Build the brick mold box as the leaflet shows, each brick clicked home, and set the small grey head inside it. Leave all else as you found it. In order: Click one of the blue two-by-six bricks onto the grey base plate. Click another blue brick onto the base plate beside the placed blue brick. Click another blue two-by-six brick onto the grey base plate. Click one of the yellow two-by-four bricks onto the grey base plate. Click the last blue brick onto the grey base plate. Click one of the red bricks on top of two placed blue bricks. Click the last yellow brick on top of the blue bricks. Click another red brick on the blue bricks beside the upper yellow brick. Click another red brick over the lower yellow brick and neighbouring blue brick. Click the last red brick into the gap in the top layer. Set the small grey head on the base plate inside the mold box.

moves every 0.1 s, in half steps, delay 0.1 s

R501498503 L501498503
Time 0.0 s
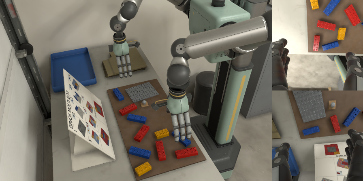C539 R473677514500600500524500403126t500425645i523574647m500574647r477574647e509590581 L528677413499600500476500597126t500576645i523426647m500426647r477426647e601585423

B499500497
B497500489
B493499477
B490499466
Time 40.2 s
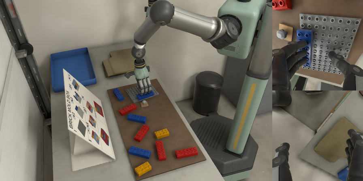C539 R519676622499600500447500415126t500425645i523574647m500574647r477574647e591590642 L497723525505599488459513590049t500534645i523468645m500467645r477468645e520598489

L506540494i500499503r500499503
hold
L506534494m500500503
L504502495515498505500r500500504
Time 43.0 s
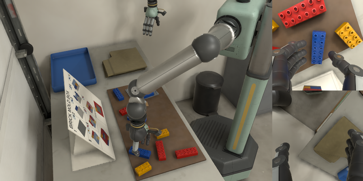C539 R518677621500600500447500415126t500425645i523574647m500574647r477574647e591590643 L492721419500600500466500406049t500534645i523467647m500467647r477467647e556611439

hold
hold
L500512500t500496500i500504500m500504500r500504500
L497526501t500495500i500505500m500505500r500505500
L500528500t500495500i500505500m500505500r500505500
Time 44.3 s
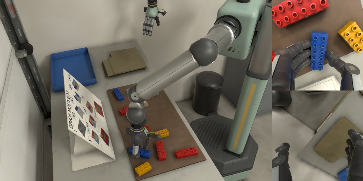C539 R518677621500600500447500415126t500425645i523574647m500574647r477574647e591590643 L491727419500600500466500406029t500525646i523478647m500478647r477478647e554615438

L504496501t500474488i500513495m500513495r500513495
L504484501t500465482i500518493m500518493r500518493
L503466503t500467483i500518493m500518493r500518493
L505446523500504500500i500519493m500519493r500519493
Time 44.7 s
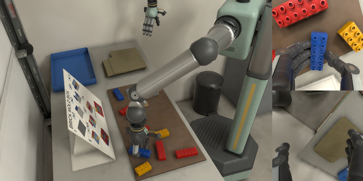C539 R518677621500600500447500415126t500425645i523574647m500574647r477574647e591590643 L491722420500600500466500406025t500522644i523479647m500479647r477479647e555613438

L510434547500510500500
L517454579500516500500
L522482603500522500500
L523498619501524498500
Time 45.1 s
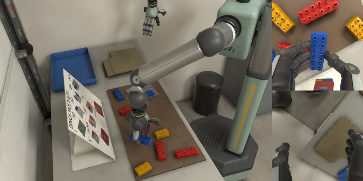C539 R518677621500600500447500415126t500425645i523574647m500574647r477574647e591590643 L494715435499600500455499411025t500522644i523479647m500479647r477479647e560605439

L524500617501524498500
L524500617502524501500
L525498615502524501500
L525498619502524501500
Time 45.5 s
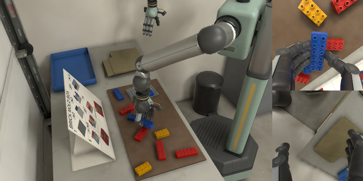C539 R518677621500600500447500415126t500425645i523574647m500574647r477574647e591590643 L499715461500600500440500420025t500522644i523479647m500479647r477479647e560604440

L523500619501524498500
L524500617501524498500
L523500614502522501500
L523500608502522501500
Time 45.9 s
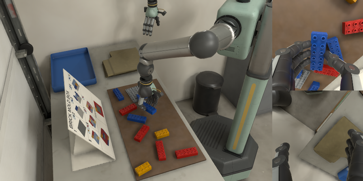C539 R518677621500600500447500415126t500425645i523574647m500574647r477574647e591590642 L503715486500600500427500432025t500522644i523479647m500479647r477479647e552611441

L523500601501520498500
L518498581501516498500e450604507
L513498552500510500500e466572508
L509498532500506500500e477520512
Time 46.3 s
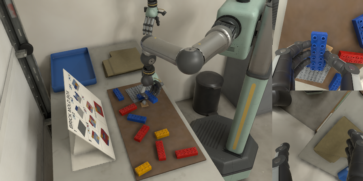C539 R518677621500600500447500415126t500425645i523574647m500574647r477574647e591590643 L507715504500600500419500442025t500522644i523479647m500479647r477479647e543629442

L510498528502506501500e481480519
L509496532502506501500e479448527
L506496533500506500500e475438534
L507498532500506500500e478440535
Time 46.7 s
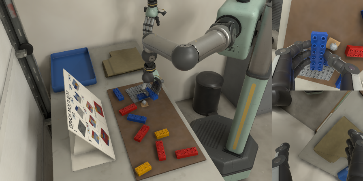C539 R518677621500600500447500415126t500425645i523574647m500574647r477574647e591590643 L508715510500600500417500445025t500522644i523479647m500479647r477479647e538620448

L508498534502508501500e480448538
L512496561502512501500
L516496589502518501500
L519498588500518500500
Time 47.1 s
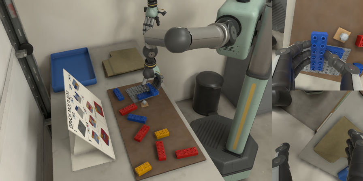C539 R518677621500600500447500415126t500425645i523574647m500574647r477574647e591590643 L510715522500600500412500453025t500522644i523479647m500479647r477479647e530607461

L516500568502514501500
L510506535
L504510508502502501500
L503508499
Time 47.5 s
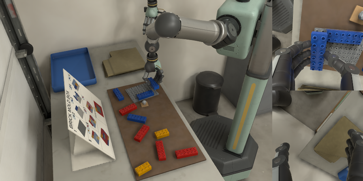C539 R518677621500600500447500415126t500425645i523574647m500574647r477574647e591590643 L513717531500600500409500459025t500522644i523479647m500479647r477479647e526604471

hold
hold
hold
L501506498501500496500
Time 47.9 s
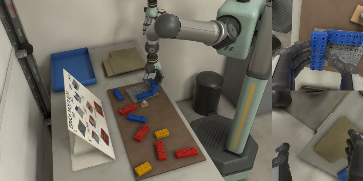C539 R518677621500600500447500415126t500425645i523574647m500574647r477574647e591590643 L513718532500600500409500459025t500522644i523479647m500479647r477479647e526604471

L500516494500500494500
L502520494
L500518500501500498500
L502516501
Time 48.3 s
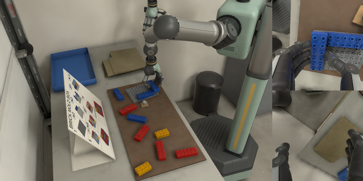C539 R518677621500600500447500415126t500425645i523574647m500574647r477574647e591590643 L512722531504600501409503458025t500522644i523479647m500479647r477479647e524606472

L502512501
L502510501
L503510499t500469485
L503510497
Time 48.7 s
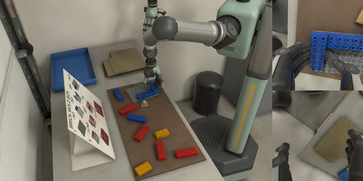C539 R518677621500600500447500415126t500425645i523574647m500574647r477574647e591590643 L512725531504600501409504459025t500522644i523479647m500479647r477479647e523607472

L503510497
L503506499
L503502499
hold
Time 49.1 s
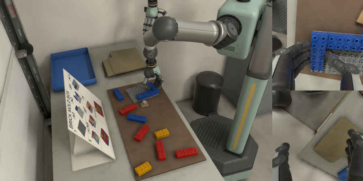C539 R518677621500600500447500415126t500425645i523574647m500574647r477574647e591590642 L512725531503600501409504459025t500522644i523479646m500479646r477479646e523608472

L503502499
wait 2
L503500499t500483494i500510497m500510497r500510497
L503498499t500499500i500501500m500501500r500501500
Lt500501500i500499500m500499500r500499500
hold
L502498501t500500499i500499500m500499500r500499500
L502494501t500501500
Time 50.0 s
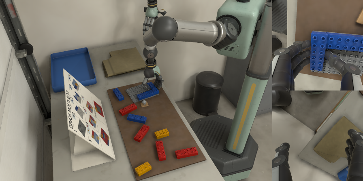C539 R518677621500600500447500415126t500425645i523574647m500574647r477574647e591590643 L512724531504600501409504459030t500524644i523477647m500477647r477477647e523607472

L500480500t500505500i500495500m500495500r500495500
L499468497t500510500i500492499m500492499r500491499
L487472494503500497500t500511501i500491500m500491500r500491500
L474484488504500493500t500507500r500494500
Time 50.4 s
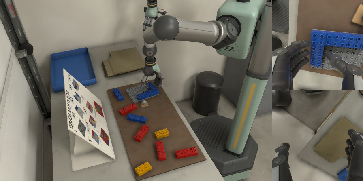C539 R518677621500600500447500415126t500425645i523574647m500574647r477574647e591590643 L511720530504600502409505459044t500531645i523470646m500470646r477470646e525606470

L466496483506500494500
L469506484506500494500t500501500
L482520490
L495530494
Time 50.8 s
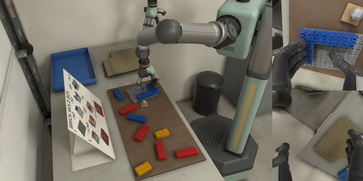C539 R518677621500600500447500415126t500425645i523574647m500574647r477574647e591590643 L504722527510599506409511459050t500535645i523468646m500467647r477467646e526608467

L500536494
L500546487
L500544487
hold
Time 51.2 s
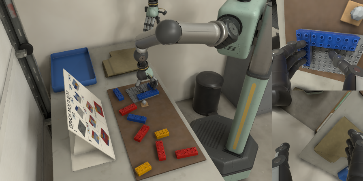C539 R519676622499600500447500415126t500425645i523574647m500574647r477574647e591590642 L504723527512599508410514460052t500535645i523466645m500466645r477466645e525610467

hold
Lm500502502r500501502
L505532491i500501503m500503502
L508502500491500514500i500502503r500502502
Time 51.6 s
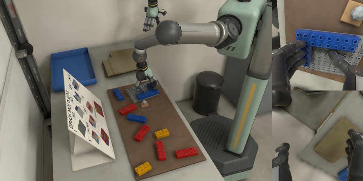C539 R519677622499600500447500415126t500425645i523574647m500574647r477574647e591590642 L503723527513599508410515460052t500535645i523466645m500465646r477466646e525610467

L504470508490500520500i500502503r500502502e506478508
L476462509492500518500i500501502m500502501e502478513
L442464505494498511500i500501500m500500499
L413480498496498505500i500500499r500500499
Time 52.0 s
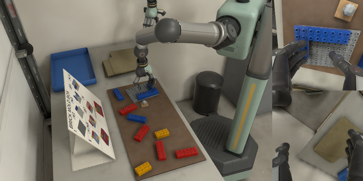C539 R518677621500600500447500415126t500425645i523574647m500574647r477574647e591590642 L497718528504600503409505458049t500535645i523467648m500468647r477467648e525606470

L395494494496500505500
L385500493496500505500m500499500
L389500494
L401502494499498504500
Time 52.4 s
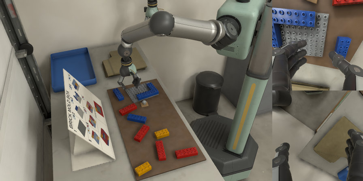C539 R518677621500600500447500415126t500425645i523574647m500574647r477574647e591590642 L470717526502600501409503458050t500535645i523467647m500467647r477467647e520605482

L422506494498498506500
L451514497
L475518499
L492512500499500502500
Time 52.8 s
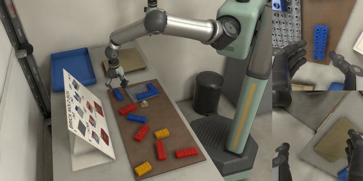C539 R518677621500600500447500415126t500425645i523574647m500574647r477574647e591590643 L460720526501600500410501457050t500535645i523467647m500467647r477467647e516608490

L500502500
hold
hold
hold
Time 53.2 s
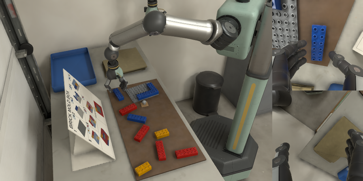C539 R518677621500600500447500415126t500425645i523574647m500574647r477574647e591590643 L460721526500600500410500457050t500535645i523467647m500467647r477467647e515609490

hold
L502512507t500497500i500504500m500503500r500503500
L501524511500498500500t500495500i500506500m500505500r500505500
L500526508m500505500
L501520504t500495500i500506500m500505500r500505500
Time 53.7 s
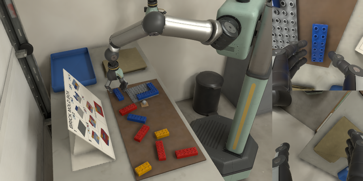C539 R518677621500600500447500415126t500425645i523574647m500574647r477574647e591590643 L460724527500600500410500457045t500532645i523471647m500470647r477470647e514611492

L502510501t500495500i500506500m500505500r500505500
Lt500495500i500506500m500505500r500505500
Lt500495500i500506500m500505500r500505500
L504498499t500495500i500506500m500505500r500505500
